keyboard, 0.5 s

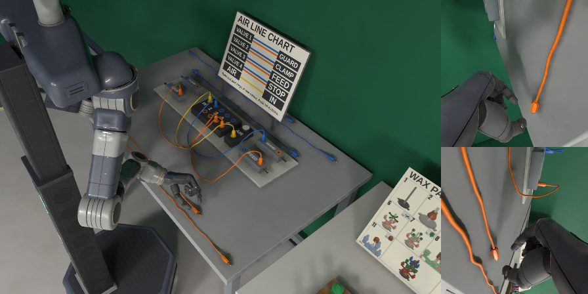R -77 1087 839, 51 57 -64, 78 0 63, 16, tips 15 25 124, 15 69 125, 6 44 74, -10 40 66, -22 39 60. L -507 1086 1389, -50 57 65, -79 1 -62, 15, tips 15 -26 124, 15 -69 125, 7 -43 74, -10 -41 66, -21 -39 60. Base. Camera 1980, 1 70 72, 100 -1 0

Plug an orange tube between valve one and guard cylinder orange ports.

R> d1 f31 w1 x1 L> d1 f30 s1
